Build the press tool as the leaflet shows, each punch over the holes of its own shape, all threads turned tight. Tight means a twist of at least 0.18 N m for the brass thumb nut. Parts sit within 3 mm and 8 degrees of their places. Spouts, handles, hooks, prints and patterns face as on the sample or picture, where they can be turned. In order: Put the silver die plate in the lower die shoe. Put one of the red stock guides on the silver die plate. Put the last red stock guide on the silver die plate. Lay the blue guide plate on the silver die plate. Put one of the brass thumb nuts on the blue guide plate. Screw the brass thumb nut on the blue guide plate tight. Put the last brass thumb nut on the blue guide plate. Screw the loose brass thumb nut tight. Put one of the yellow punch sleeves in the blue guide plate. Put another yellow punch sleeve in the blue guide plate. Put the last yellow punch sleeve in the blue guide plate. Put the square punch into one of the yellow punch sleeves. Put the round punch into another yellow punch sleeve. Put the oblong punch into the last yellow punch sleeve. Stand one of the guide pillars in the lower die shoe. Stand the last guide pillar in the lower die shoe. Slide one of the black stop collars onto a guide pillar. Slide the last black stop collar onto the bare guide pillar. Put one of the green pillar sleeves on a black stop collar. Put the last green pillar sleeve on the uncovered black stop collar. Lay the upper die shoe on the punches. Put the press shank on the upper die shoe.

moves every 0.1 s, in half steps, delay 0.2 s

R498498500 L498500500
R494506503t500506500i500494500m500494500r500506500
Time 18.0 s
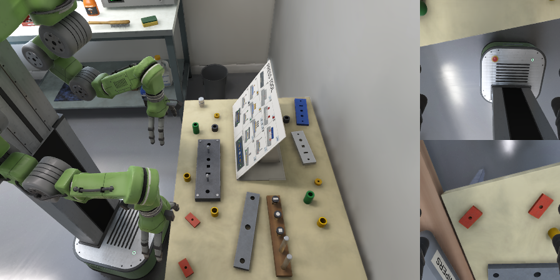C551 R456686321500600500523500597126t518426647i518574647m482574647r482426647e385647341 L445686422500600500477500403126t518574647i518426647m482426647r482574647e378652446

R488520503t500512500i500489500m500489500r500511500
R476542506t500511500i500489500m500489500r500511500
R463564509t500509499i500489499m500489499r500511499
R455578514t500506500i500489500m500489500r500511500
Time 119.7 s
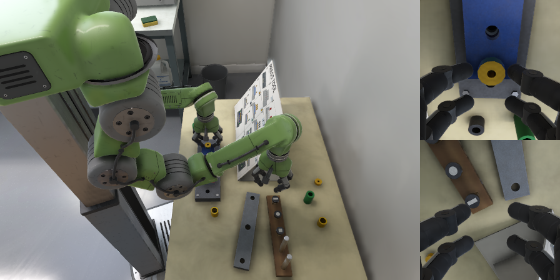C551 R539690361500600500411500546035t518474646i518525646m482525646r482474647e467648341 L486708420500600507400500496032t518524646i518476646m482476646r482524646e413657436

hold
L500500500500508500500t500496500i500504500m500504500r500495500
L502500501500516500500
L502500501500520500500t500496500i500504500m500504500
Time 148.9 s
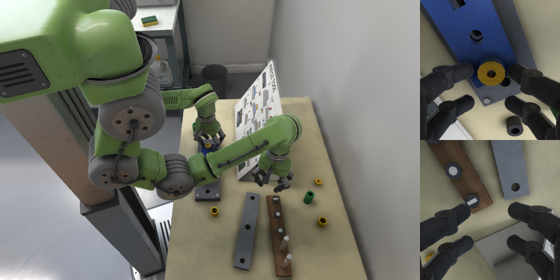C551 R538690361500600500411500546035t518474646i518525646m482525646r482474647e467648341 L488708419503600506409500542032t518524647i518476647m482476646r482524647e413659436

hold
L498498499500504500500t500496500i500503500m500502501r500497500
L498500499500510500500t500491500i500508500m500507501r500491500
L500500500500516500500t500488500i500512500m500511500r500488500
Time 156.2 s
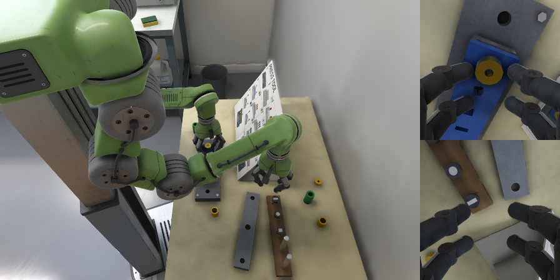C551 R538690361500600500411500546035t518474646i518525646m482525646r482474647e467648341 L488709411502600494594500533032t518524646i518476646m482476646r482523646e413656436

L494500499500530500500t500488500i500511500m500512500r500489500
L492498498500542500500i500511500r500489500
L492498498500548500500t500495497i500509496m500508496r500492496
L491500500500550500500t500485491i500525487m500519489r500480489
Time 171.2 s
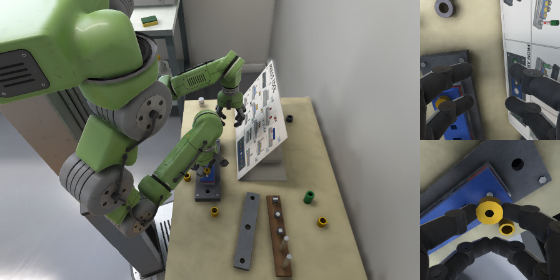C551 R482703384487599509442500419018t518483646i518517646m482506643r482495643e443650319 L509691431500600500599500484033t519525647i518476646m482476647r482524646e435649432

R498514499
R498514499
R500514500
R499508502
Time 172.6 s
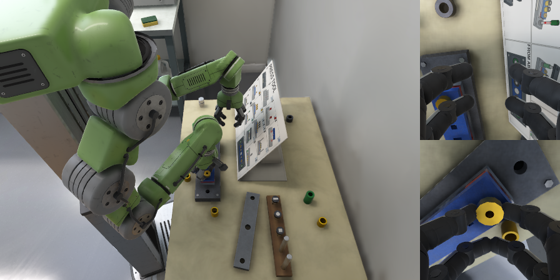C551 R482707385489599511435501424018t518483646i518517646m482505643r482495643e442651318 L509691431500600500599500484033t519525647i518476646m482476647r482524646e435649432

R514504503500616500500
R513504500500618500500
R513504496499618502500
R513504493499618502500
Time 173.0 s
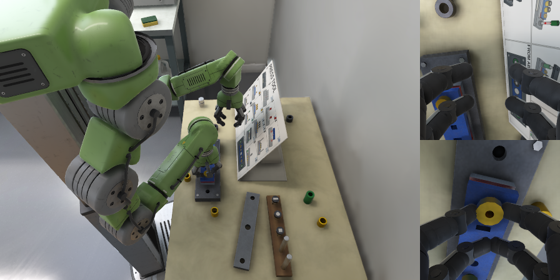C551 R486707386501599515400501498018t518483646i518517646m482505643r482495643e442652313 L509691431500600500599500484033t519525647i518476646m482476647r482524646e435649432

R512504490499618502500
R509504487499620502500
R506504485498618504500
R504504484498618504500
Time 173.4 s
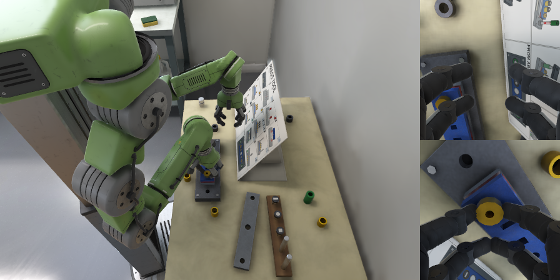C551 R489707385511599509434500575018t518483646i518517646m482505643r482495643e444653313 L509691431500600500599500484033t519525647i518476646m482476647r482524646e435649432

R500504482501618503500
R496504482501620503500
R492504485501620503500
R490504486501616503500
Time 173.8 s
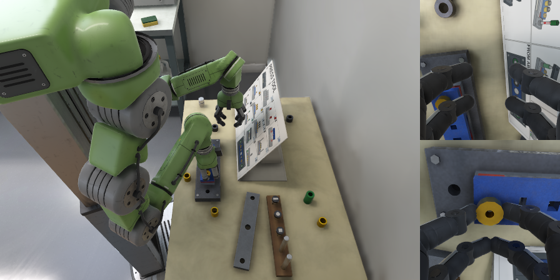C551 R490707381512599499516499599018t518483646i518517646m482505643r482495643e446655316 L509691431500600500599500484033t519525647i518476646m482476647r482524646e435649432

R488504489501602503500
R489504492501584503500
R491504495500552500500
hold
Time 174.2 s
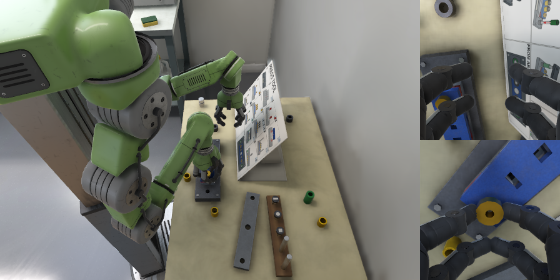C551 R488708378506600493577500563018t518483646i518517646m482505643r482495643e446656317 L509691431500600500599500484033t519525647i518476646m482476647r482524646e435649432

hold
Ri499470486
Rt501516493i499477490m500486492r500515492
R498502499t500506498i500492498m500495498r500505498
R498500499t500499500i500501500m500501500r500499500
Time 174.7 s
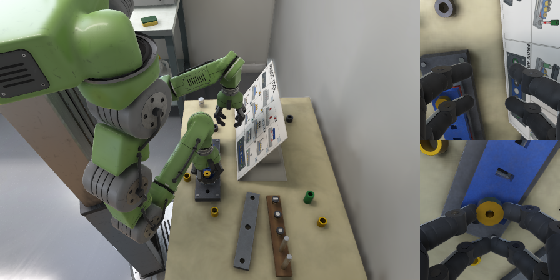C551 R488708378505600492590499544018t518483646i518517646m482506643r482495643e446657317 L509691431500600500599500484033t519525647i518476646m482476647r482524646e435649432

Rt500499500i500501500m500501500r500499500
Rt500498500i500501500m500501500r500498500
Rt500498500i500501500m500502500r500498500
R497500501500496500500t500494500i500505500m500508501r500492501
R501498503500478500500t500494500i500506500m500512502r500487502
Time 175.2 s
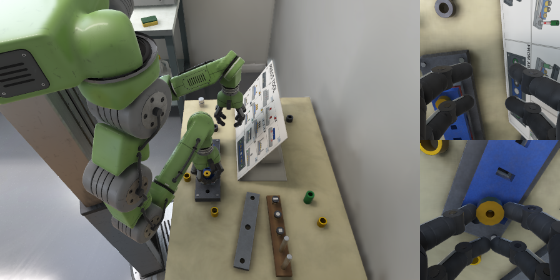C551 R488708378504600492590500544022t518481646i518520647m482508643r482493644e446657317 L509691431500600500599500484033t519525647i518476646m482476647r482524646e435649432

R504498505502452501500t500497500m500512502r500487502
R508498506502420501500i500501500m500509502r500491502
R509498509500396500500m500506501r500495501
R507498513500386500500r500497501
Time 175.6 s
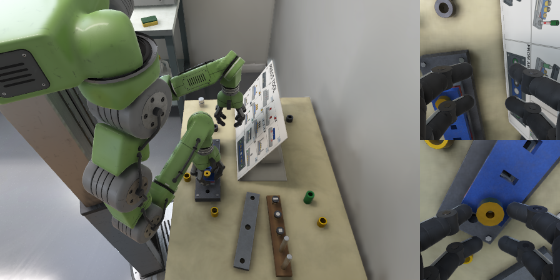C551 R488708378505600493580500560033t518475647i518525647m482518645r482482645e446656317 L509691431500600500599500484033t519525647i518476646m482476647r482524646e435649432

R503498515501384503500
R501498516501382503500
R496498516500384500500r500499500
R493498514500384500500e499486497 Le500502500
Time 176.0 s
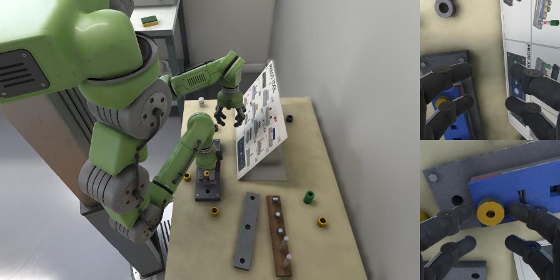C551 R490707382507600500499500600032t518476647i518524647m482523646r482477647e445655317 L509691431500600500599500484033t519525647i518476646m482476647r482524646e435649432

R490498515500384500500
R487500511500384500500
R485500508500384500500
R484498505500382500500
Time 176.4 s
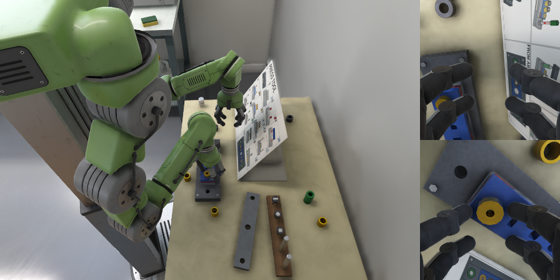C551 R489707385505600505430500571032t518476647i518524647m482523646r482476647e445653317 L509691431500600500599500484033t519525647i518476646m482476647r482524646e435650432

R484500501500384500500
R483500498500384500500
R482500495501384498500
R484500492500384500500
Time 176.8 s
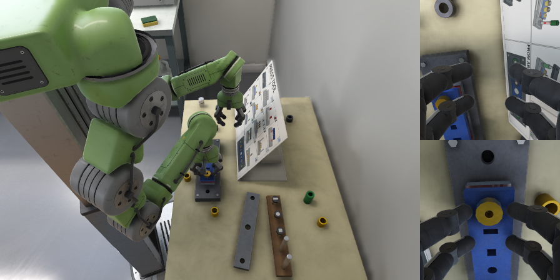C551 R485707386499600507402500481032t518476647i518524647m482523646r482476647e445651317 L509691431500600500599500484033t519525647i518476646m482476647r482524646e435650432

R488498489500382500500
R490500486500382500500
R492500485500384500500
R497498485500384500500
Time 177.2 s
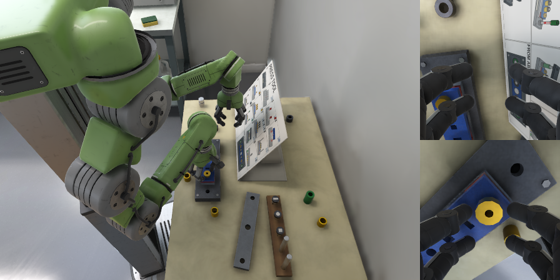C551 R482707384494600503453500412032t518476647i518524647m482523646r482476647e445649317 L509691431500600500599500484033t519525647i518476646m482476647r482524646e435650432

R499500484500386500500
R503500486500398500500e498502499
R504500488500416500500
R501500494500450500500
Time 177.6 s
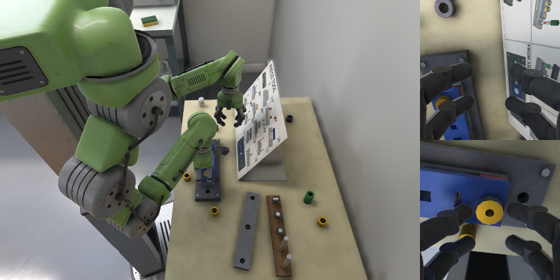C551 R482707380493600498535500406032t518476647i518524647m482523646r482476647e445647317 L509691431500600500599500484033t519525647i518476646m482476647r482524646e435650432

hold
hold
hold
R497498501500508500500t501505500i500494500m500496501r500505500
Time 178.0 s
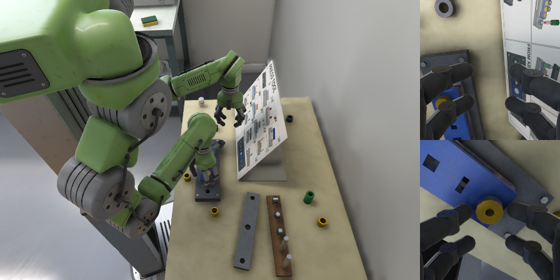C551 R482707379495600496562500422032t518476647i518524647m482523646r482476647e445647316 L509691431500600500599500484033t519525647i518476646m482476647r482524646e435650432

R497498501500516500500
R499500502500520500500t500505500i500494500m500496500r500505500
R498500504500526500500t500505500i500495500m500495500r500505500
R496500507500548500500t500506498i500491497m500491497r500508497
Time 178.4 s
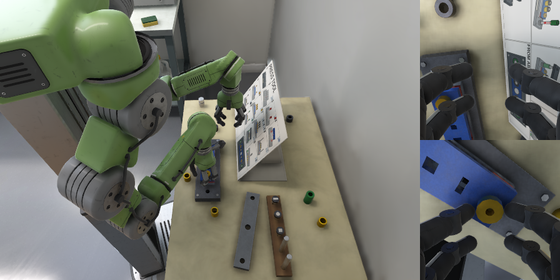C551 R482707379494600496556500417024t519480647i518520647m482521647r482480647e445647316 L509691431500600500599500484033t519525647i518476646m482476647r482524646e435650432

R494500511500574500500t500513495i500481492m500481493r500518493
R497502514500594500500t500519491i500472486m500475487r500524488
R499500515500606500500t500517493i500475488m500483492r500517492
R503500515500614500500i500475489r500511495
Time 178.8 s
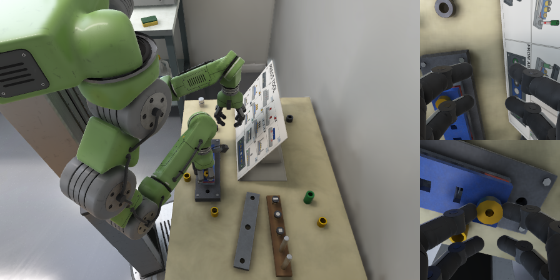C551 R481707381493600499516500401019t518482646i518517646m482508643r482492643e445649317 L509691431500600500599500484033t519525647i518476646m482476647r482524646e435650432

R506500514500614500500i500477490m500490496r500510496
R510500512500614500500t500515495i500477491m500491497r500509497
R511500508500614500500t500514495i500478492m500492497r500508497
R514500507500614500500t500513495i500480492m500493497r500507497
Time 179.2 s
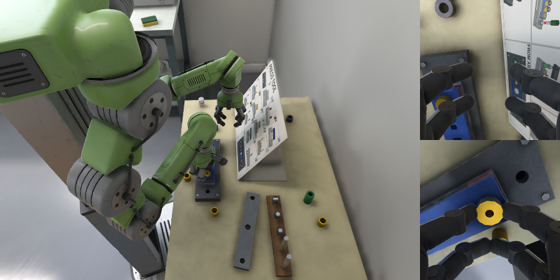C551 R482707384494600504445500416018t518483646i518517646m482506642r482494642e445652317 L509691431500600500599500484033t519525647i518476646m482476647r482524646e435650432

R514500503500614500500t501511495i500483493m500496498r500504498
R516500499500614500500t501509497i500486495m500499500r500501500
R515502497500616500500t501508498i499488496m500501501r500499501
R514500491500616500500t500507498i499489496m500502501r500498501
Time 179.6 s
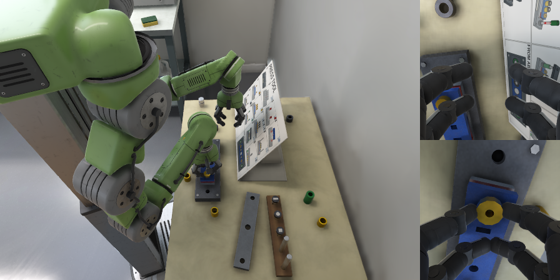C551 R485707386499600507401500487019t518483646i518517647m482506643r482494643e445654317 L509691431500600500599500484033t519525647i518476646m482476647r482524646e435650432

R513500489500614500500t500506498i499490497
R509502487500614500500t500505498i499491497m500503501r500497501
R506502485500614500500t500504499i499493498m500504501r500496501 L498498499
R504502484500614500500t500503499i499494498m500505501r500495501
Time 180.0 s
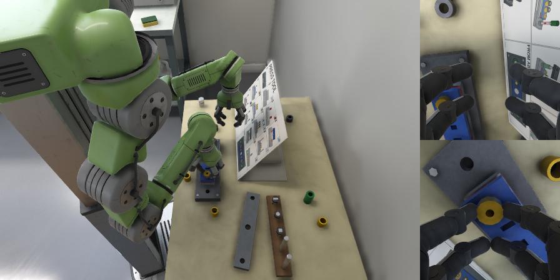C551 R489707385505600506426500567019t518483647i518518647m482508644r482492644e445655317 L509691431500600500599500484033t519525647i518476646m482476647r482524646e435650432

R500500482500614500500i499493498m500503501r500497501
R496500482500614500500t501505498i499491497m500499500r500501500
R492502485500614500500t501507497i499486495m500494498r500505498
R490502486500614500500t500508497i499484494m500493497r500507497
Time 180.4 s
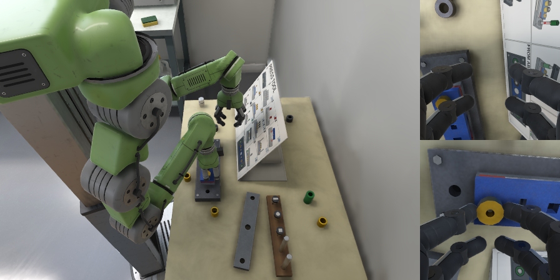C551 R490707381507600499513500599020t518483647i518519647m482512645r482488645e445656317 L509691431500600500599500484033t519525647i518476646m482476647r482524646e435650432

R489500487500612500500i499485495
R487500491500600500500t500509497i499485495
R488500494500580500500i499485495
R493500496500546500500
